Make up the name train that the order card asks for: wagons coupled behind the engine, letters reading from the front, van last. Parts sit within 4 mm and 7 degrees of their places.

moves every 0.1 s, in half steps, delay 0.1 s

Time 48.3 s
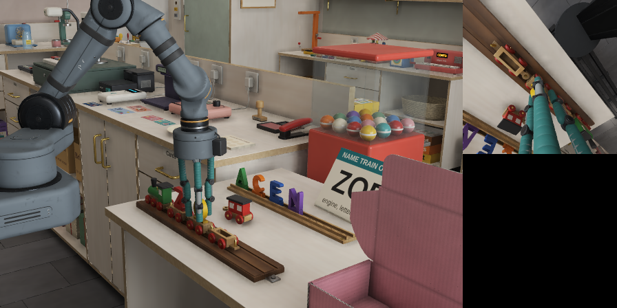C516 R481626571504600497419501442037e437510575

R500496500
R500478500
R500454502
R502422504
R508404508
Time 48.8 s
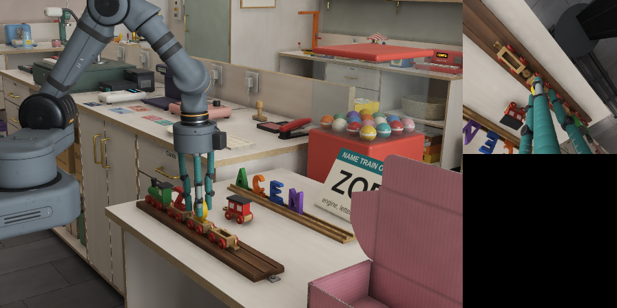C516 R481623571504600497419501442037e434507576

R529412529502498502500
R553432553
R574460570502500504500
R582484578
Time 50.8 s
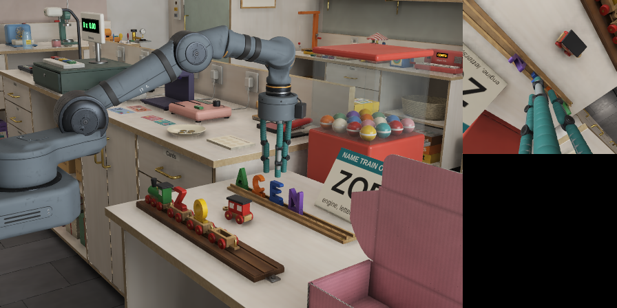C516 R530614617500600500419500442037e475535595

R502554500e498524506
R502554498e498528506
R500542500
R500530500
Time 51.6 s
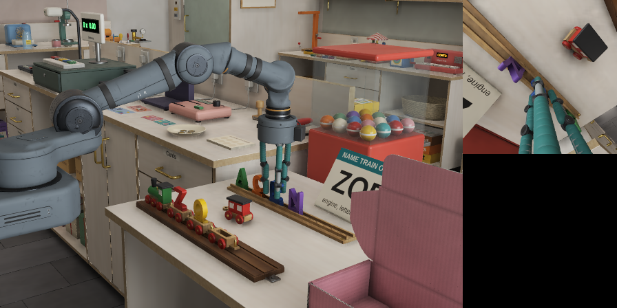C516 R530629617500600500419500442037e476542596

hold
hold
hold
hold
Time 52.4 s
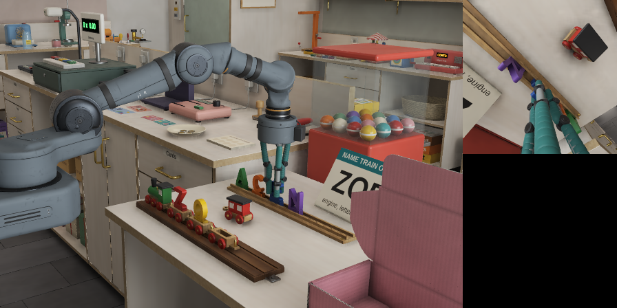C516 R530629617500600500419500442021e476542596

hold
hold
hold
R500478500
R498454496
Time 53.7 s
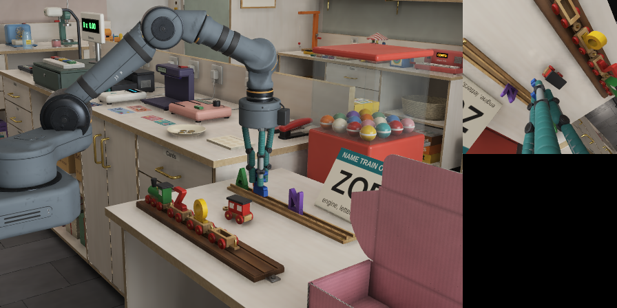C516 R516613591502600501419502441020e459520583

R445500399e457474457
R445502399e461478457
R447504401498498500500e467478457
R452508405e473482459
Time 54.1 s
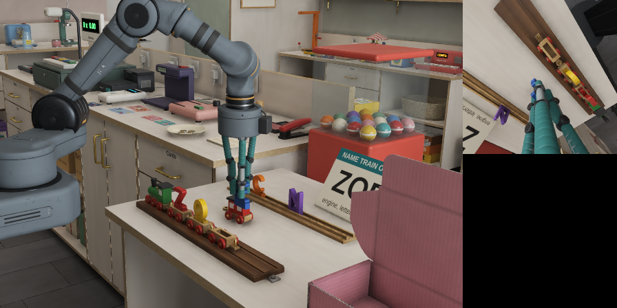C516 R504613569502600501419502441020e449513573

R462516425e485494468
R473524451e497504478
R485528476498500502500
R496526492
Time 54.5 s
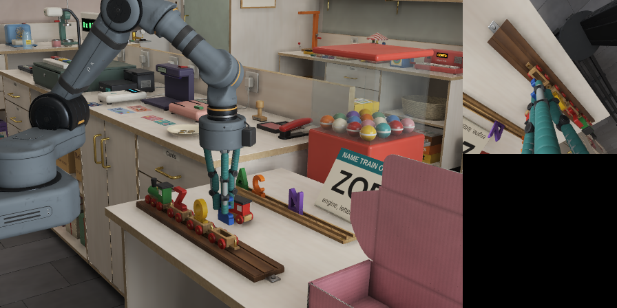C516 R495616553502600501420502440020e445511565

R500514498
R500504500
hold
hold
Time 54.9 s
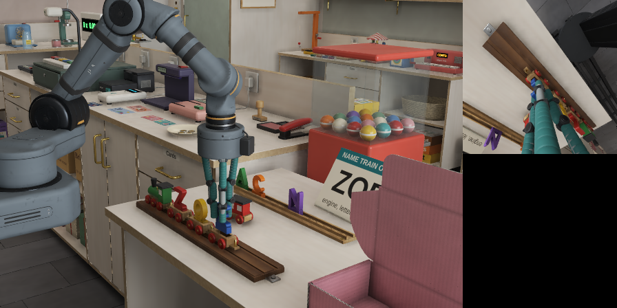C516 R495620552501600501420501440020e446512565

R500502500
R500504498500500502500
R500506498
R500504500
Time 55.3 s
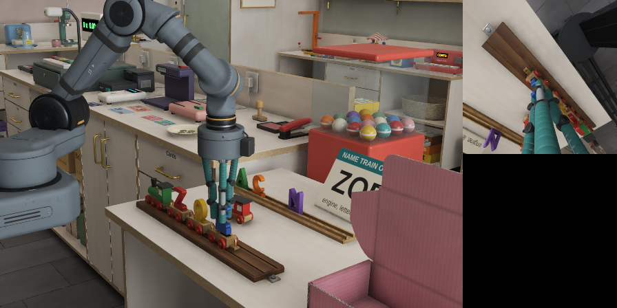C516 R495620552501600501420501440020e447512565

R500504500
R500506500
R500508500
R500508500
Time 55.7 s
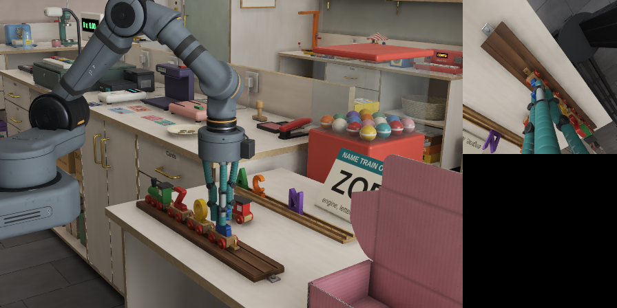C516 R495622552500600501420501440020e447513564

R500508500
R500508500
R500508500
R500506500
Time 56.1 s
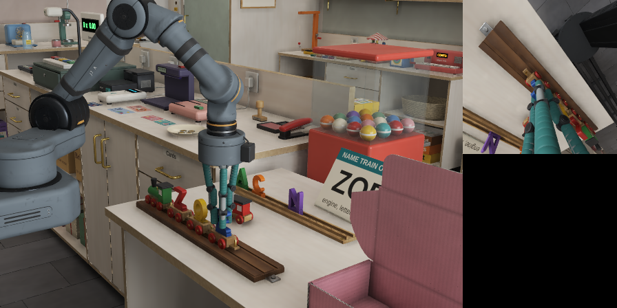C516 R495623552500600501420501440020e448514564

hold
hold
R500500500500500500516
hold
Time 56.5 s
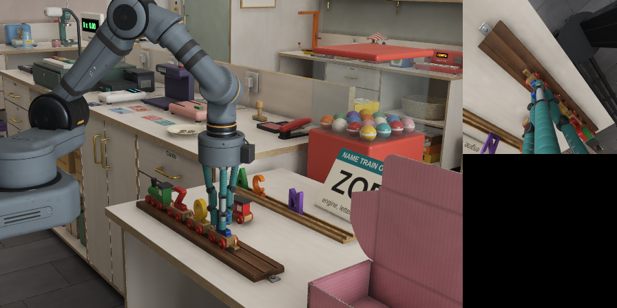C516 R495624552500600501420501440021e449514564

hold
hold
hold
hold
R500488502
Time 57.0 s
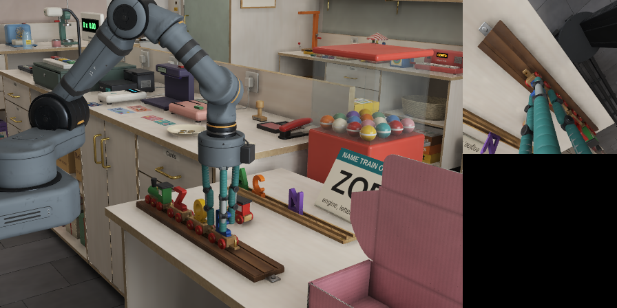C516 R495624552500600501420501440037e448514564

R500464502
R500436502500498500500
R502408508500494500500
R509408532500486500520
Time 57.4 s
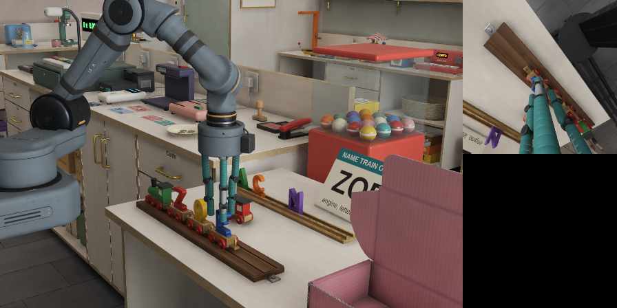C516 R495618553500600501420501440036e445511565

R520432570500470502500
R529462599500458502500
R531484613500450500500
R531504615500448500500
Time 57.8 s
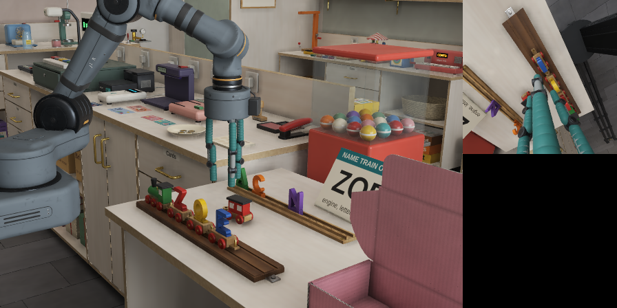C516 R498601563501600501431501428049e443507571

R531518613500450500500
R527542595500456500500
R520568568502468498500
R511572538502480498500
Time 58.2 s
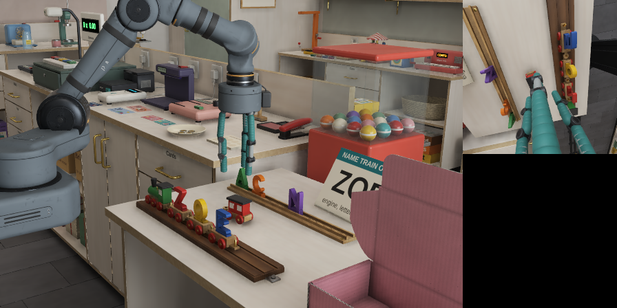C516 R505605589499600499465499406057e450512582

R504558514e512528512
R502536502e504518504
R500514500e500506500
Re498502500
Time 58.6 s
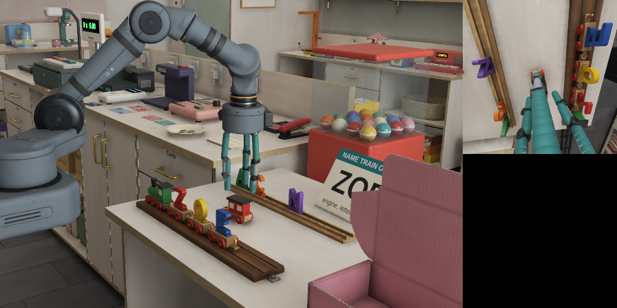C516 R507617594500600500474500403057e454518585

hold
hold
R500516500
R500532500
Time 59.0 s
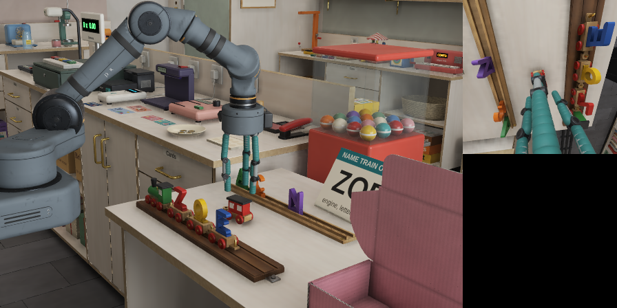C516 R507617594500600500474500404057e453518585

R500538498
R500536498
R500530500
R500522502500500500500
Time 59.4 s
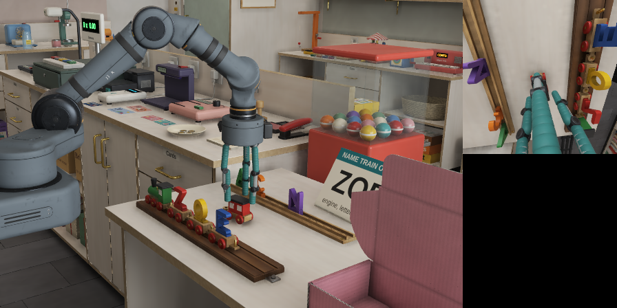C516 R507624594500600500474500404057e456522585

R500512500
hold
R500500500
R500500500500500500477
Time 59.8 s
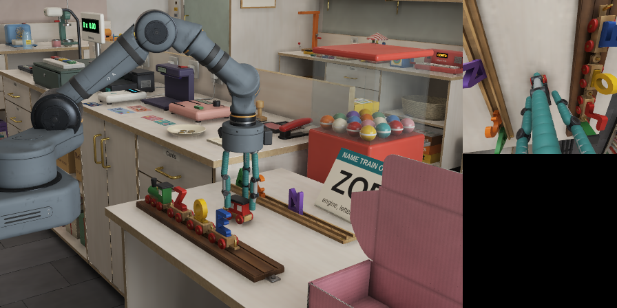C516 R507628594500600500474500404057e457523586

hold
R500500500
hold
hold
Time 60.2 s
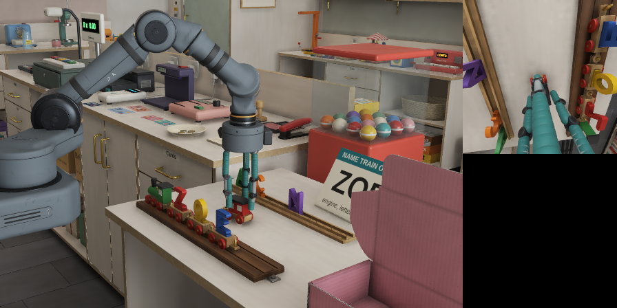C516 R507628594500600500474500404049e457523586

hold
hold
hold
R500500500500500500490
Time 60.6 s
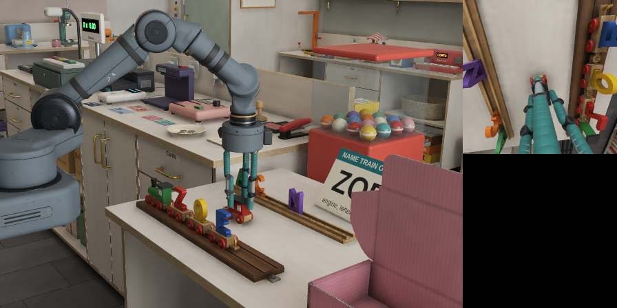C516 R507628594500600500474500404040e457523586

hold
hold
hold
hold
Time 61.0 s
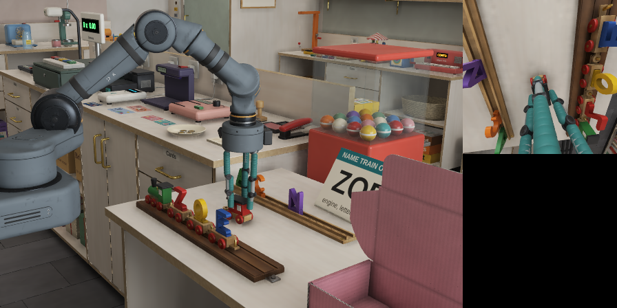C516 R507628594500600500474500404040e457523586

R500474500
R500446498
R502416490500502500500
R501398476500504500500
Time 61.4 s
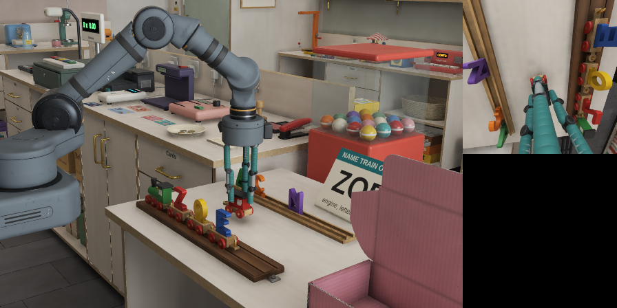C516 R507624594500600500474500404040e455520585

R505404446500506502500
R506426416500506502500
R507458392500508502500
R509484380500510502500
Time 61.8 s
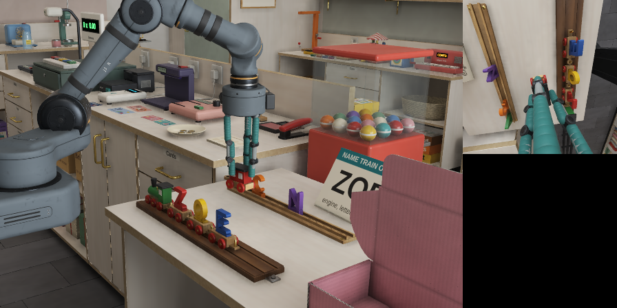C516 R508603583501600500470500405040e450511578

R509496378500510502500
R509500378500508500500
R509504378500508500500
R509510382500508500500
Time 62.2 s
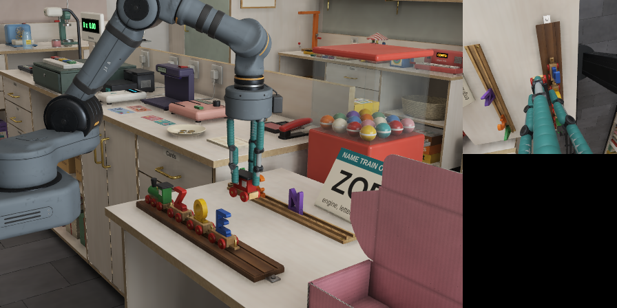C516 R509600556500600501464501407040e453509565

R507534398
R506558420498504500500e527530459
R503570458
R502566488
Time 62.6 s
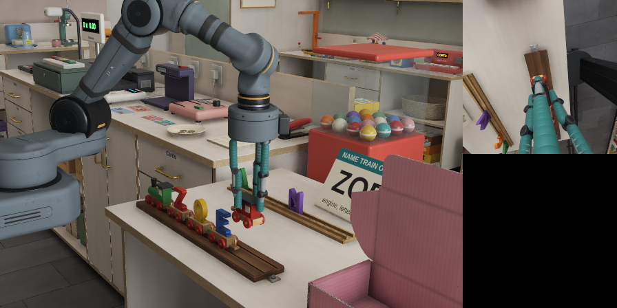C516 R510606536499600502460501408040e459513553

R500552502
R500534504
R500516500
hold
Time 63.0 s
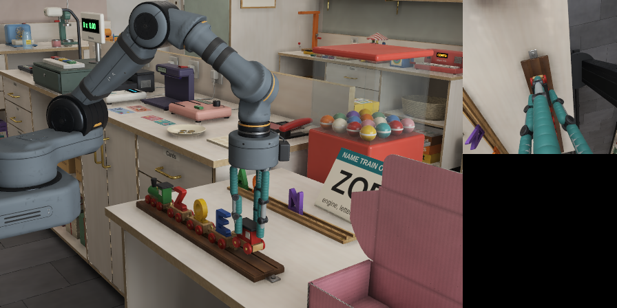C516 R510619532499600501459500409040e462518552

hold
hold
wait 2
R498504500
R498508500
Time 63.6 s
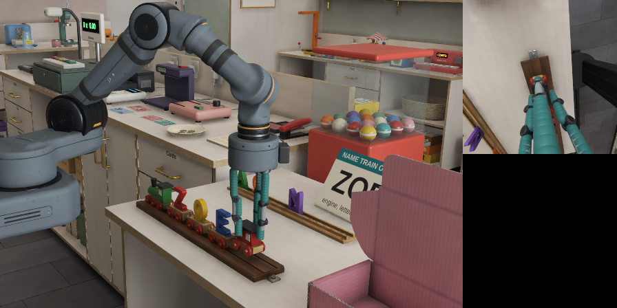C516 R510620532500600500459500409040e462518552

R500510500
R500510500
R500510500
R500510500
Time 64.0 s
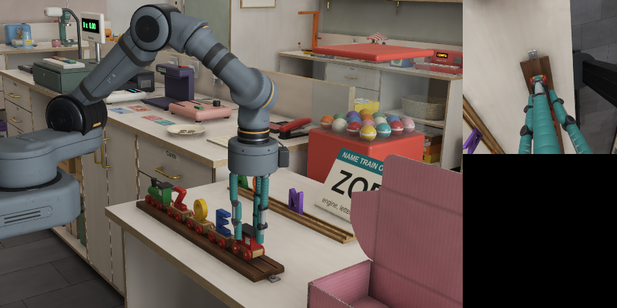C516 R510622532500600501460500409040e462519552

R500510500
R500510500
R500508500
hold
